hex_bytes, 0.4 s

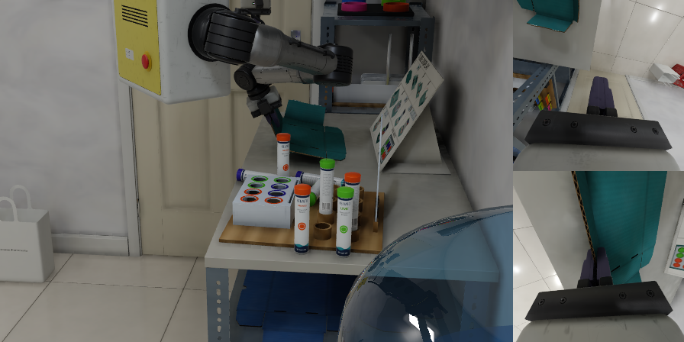R 53 591 2090, 43 89 15, 90 -42 -6, 2. L -4 348 2340, -1 100 0, -100 -1 9, 0. Base. Camera 1528, 0 34 94, 100 0 0

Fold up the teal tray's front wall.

7D777F8C9907809831FF7800800800800800800FFF800800800
